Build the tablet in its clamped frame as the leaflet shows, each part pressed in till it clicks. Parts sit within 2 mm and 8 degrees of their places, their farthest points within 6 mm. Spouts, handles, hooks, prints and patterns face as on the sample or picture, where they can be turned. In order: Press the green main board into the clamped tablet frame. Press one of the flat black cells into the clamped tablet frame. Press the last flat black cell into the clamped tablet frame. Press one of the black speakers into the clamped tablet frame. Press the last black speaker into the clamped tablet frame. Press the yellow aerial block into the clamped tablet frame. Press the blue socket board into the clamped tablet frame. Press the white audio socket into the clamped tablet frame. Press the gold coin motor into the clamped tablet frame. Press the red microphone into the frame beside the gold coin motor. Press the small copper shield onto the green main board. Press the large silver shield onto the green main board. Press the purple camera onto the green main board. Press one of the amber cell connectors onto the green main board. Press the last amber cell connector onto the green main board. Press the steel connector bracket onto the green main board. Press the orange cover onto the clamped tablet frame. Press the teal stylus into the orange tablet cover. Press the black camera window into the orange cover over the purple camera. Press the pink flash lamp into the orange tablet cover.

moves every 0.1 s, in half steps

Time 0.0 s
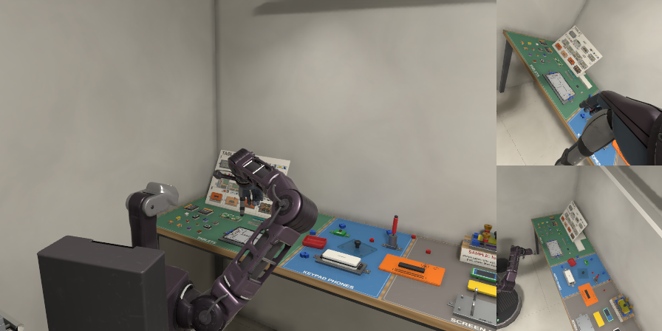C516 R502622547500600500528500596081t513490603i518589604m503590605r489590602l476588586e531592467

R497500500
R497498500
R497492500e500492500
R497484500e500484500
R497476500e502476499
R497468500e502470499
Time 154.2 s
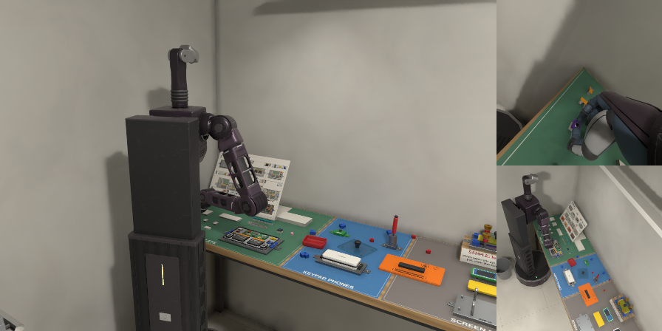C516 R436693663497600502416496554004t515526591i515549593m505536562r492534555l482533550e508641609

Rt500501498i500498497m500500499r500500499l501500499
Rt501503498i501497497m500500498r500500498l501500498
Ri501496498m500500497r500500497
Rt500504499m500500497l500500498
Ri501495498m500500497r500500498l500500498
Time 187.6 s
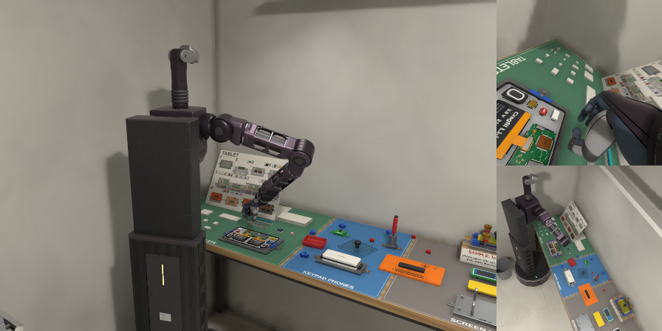C516 R504682662493600499431496573005t514527591i515552592m505536562r492534556l482533550e552592610

R526496525500516490500
R523498520501514492500
R516498515502510493500
R508498507
hold
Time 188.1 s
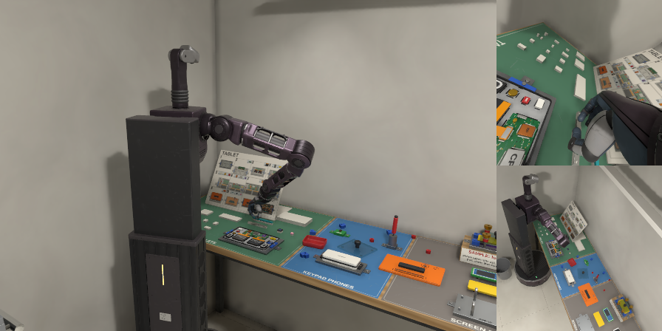C516 R510681667500600500439500579005t514527591i515552592m505536562r492534556l482533550e551592608

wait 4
R499500498
hold
hold
R498500501
hold
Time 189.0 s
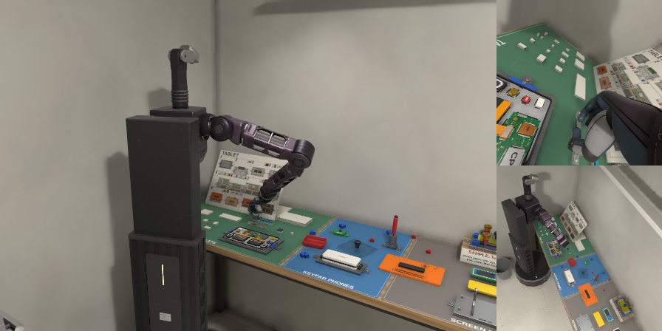C516 R510681667500600500439500579005t514527591i515552592m505536562r492534556l482533550e551592608

Rt500496500i499504500
R498500501500502500500
R498500504500506500500
R499502508500518500500
R499504508500528500500
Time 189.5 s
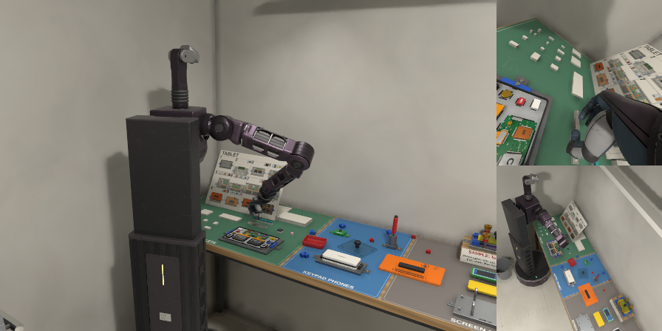C516 R510682668500600500447500585011t514523590i514556592m505536562r492534556l482533550e550594607

R501506512501538502500
R504508515503546500500
R505510514502548499500
R505510514502548499500
R504510515503548500500
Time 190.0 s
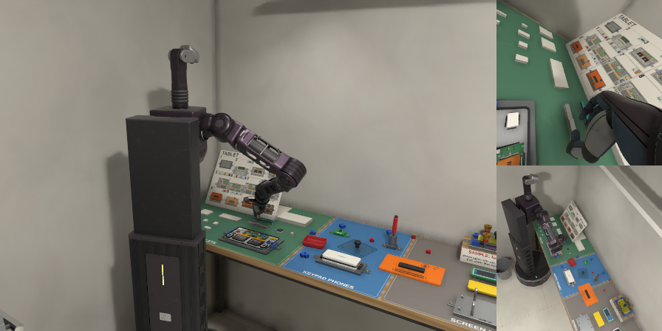C516 R512684671499600502486498599011t514523590i514556592m505536562r492534556l482533550e541606595

R502512513503550500500
R502512513502550499500
R502512513502548499500
R502512513502548499500
R502512513502548496500
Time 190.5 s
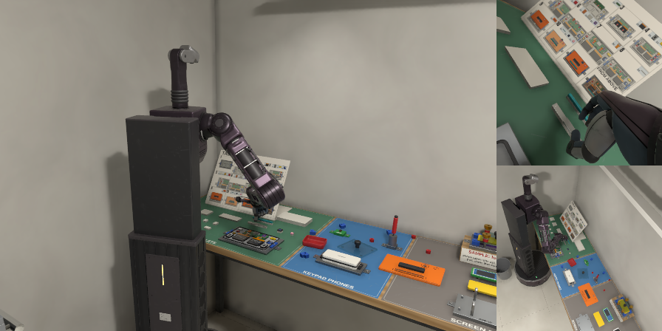C516 R513687674500600503531497595011t514523590i514556592m505536562r492534556l482533550e522624587

R501512512503548498500
R499512508502546499500
R498510504502536499500
R498506504500524497500
R500502503499512498500
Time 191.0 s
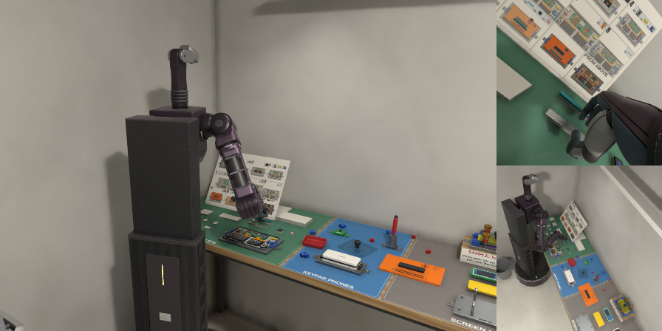C516 R514690675503600504559495580011t514523590i514556592m505536562r492534556l482533550e504635588

hold
hold
hold
R497508502
R496514501
R496516501
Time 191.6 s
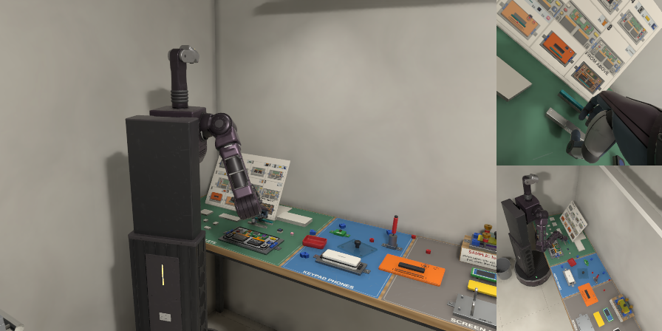C516 R514691676503600504560495580011t514523590i514556592m505536562r492534556l482533550e502636588

R498514501500498500500t500505500i500495500
R500508503
R500504500i500495500
Ri500495500
Ri501495500
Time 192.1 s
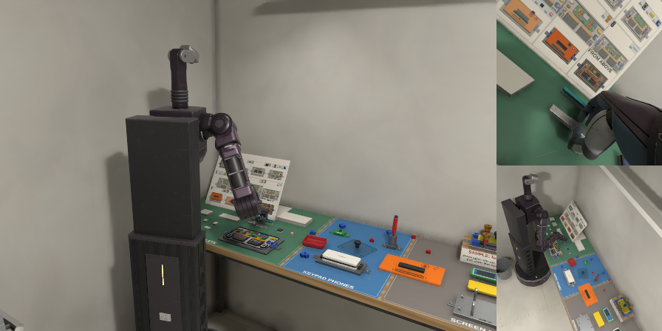C516 R514693675503600504559495581003t514528591i515551592m505536562r492534556l482533550e502636588

R498500501t500501500i501495500
Rt500499499i500499499
Rt501502498i501497497m500500499r500500499
Rt501505497i501495496m500500497r500500497l501500498
hold
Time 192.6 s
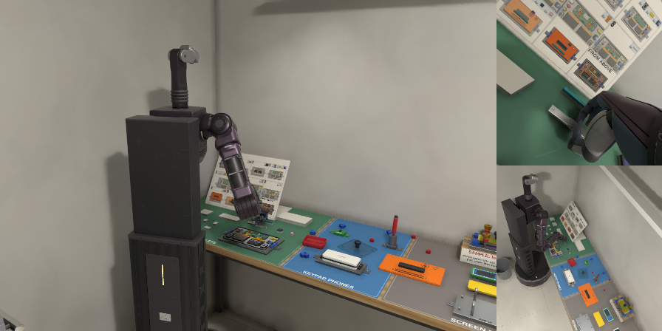C516 R514693675503600504559495581003t515527590i516547591m505537561r492534554l482533549e502636588

R500500503t501507498i501495498m500500497r500500497
Rm500500497l500500498
Rr500500498
Rt500506497i500494497m500500497r500500498l500500498
hold
